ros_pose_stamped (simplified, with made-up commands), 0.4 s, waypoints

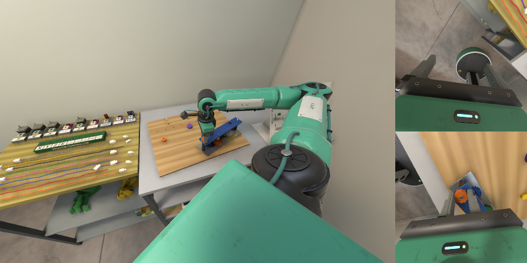R 396 -397 113, 1 1 -100, 84 -54 0, 28. L 534 300 267, 0 0 -100, 0 -100 0, 110. Base. Head -46 44. Camera 112 -59 586, 50 -52 -70, -72 -70 0
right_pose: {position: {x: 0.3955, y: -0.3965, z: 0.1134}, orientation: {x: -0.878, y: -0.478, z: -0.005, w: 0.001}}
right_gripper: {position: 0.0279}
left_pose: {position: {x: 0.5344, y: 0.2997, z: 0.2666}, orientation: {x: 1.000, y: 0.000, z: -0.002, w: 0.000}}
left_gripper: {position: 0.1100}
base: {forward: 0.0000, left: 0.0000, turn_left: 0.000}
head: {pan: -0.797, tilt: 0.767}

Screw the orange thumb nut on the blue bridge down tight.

right_pose: {position: {x: 0.3943, y: -0.3981, z: 0.1145}, orientation: {x: -0.997, y: -0.077, z: 0.002, w: 0.002}}
right_gripper: {position: 0.0001}
left_pose: {position: {x: 0.5339, y: 0.2994, z: 0.2669}, orientation: {x: 1.000, y: 0.000, z: -0.001, w: 0.000}}
base: {forward: -0.0001, left: -0.0001, turn_left: 0.000}
